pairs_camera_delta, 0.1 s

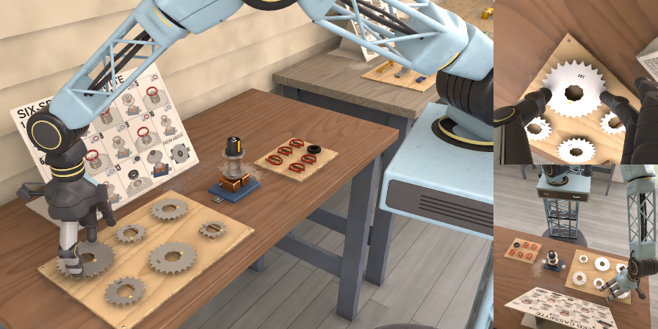R -331 172 1022, 0 87 49, 1 -49 87, 80, tips 0 -52 176, 30 101 173, 0 51 178, -30 101 173. Camera 693, 0 -87 -50

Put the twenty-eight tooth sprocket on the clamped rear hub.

position x=+0 y=-7 z=-4 grip=-15 thumb thumb_x=+0 thumb_y=+10 thumb_z=-1 index index_x=+0 index_y=-4 index_z=+2 middle middle_x=+0 middle_y=-14 middle_z=-1 ring ring_x=+0 ring_y=-4 ring_z=+2
